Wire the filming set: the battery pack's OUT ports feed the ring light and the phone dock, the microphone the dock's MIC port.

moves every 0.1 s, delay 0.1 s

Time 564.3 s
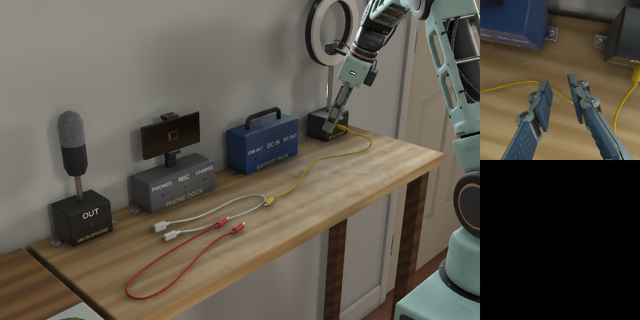C524 R557625586468594511530499595026e584533495

R469498450499463500500
R470498451499463500500
R470499451499463500500
R470500451499464500500
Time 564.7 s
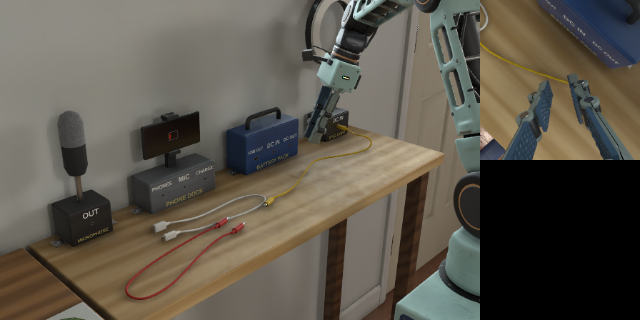C524 R543624565467594492475499597026e584530489

R470501451499464500500
R470503450499464500500
R470506450499464500500
R471507451499470500500
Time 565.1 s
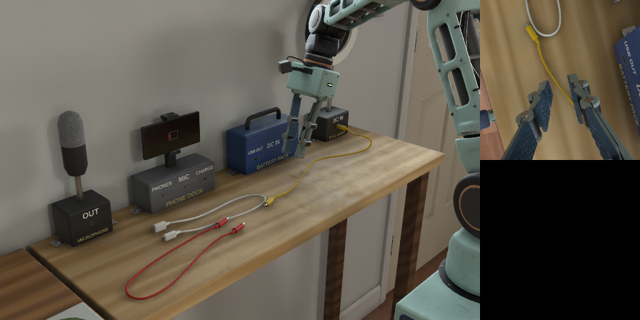C524 R528625541478594475424500565026e579528485

R474508456499482500500
R479507463499490501500
R484505473
R490502484
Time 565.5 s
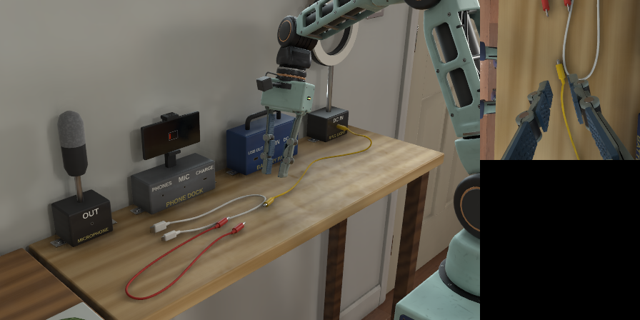C524 R518628526483594470413500549026e577527482

R496501493
hold
R500500500
hold
R500507500502500503493
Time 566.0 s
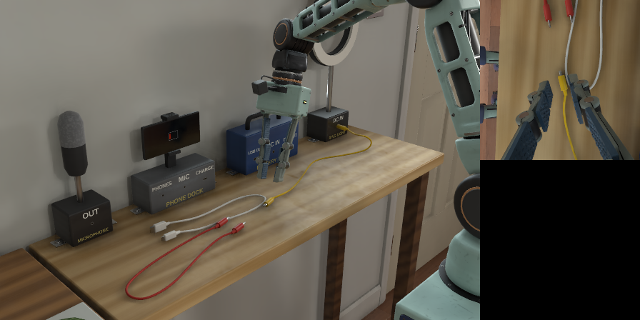C524 R517628523483594470413500550026e577527480

R500521500505500508500
R501528499505501509500
R501526500
R500519501
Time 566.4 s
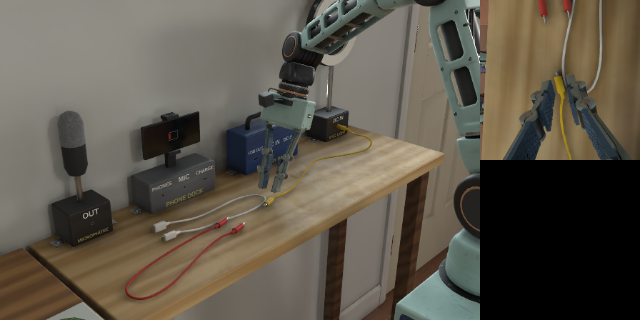C524 R517636523475593475414490550019e579526479

R499512500
R500507499
hold
R500503500500500500481
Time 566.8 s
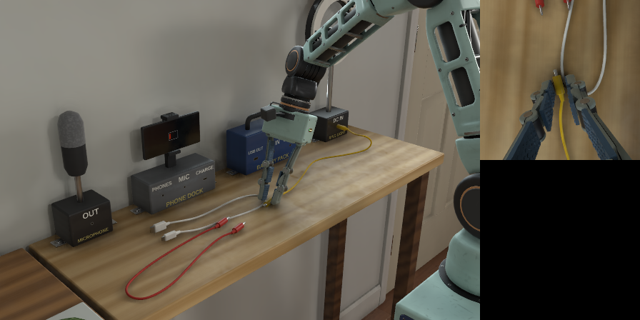C524 R517641523474593476414489550019e578527481

hold
hold
hold
R502502499
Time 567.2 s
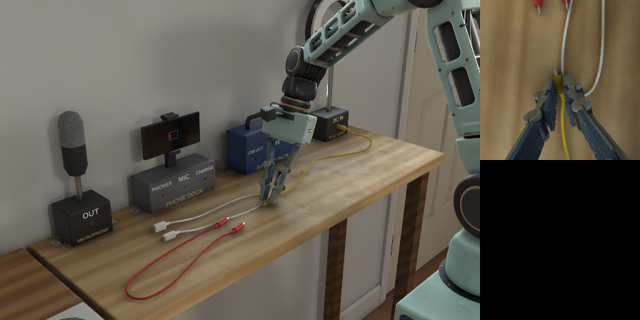C524 R516642523473593476414488550011e578527481

hold
hold
hold
R504491503
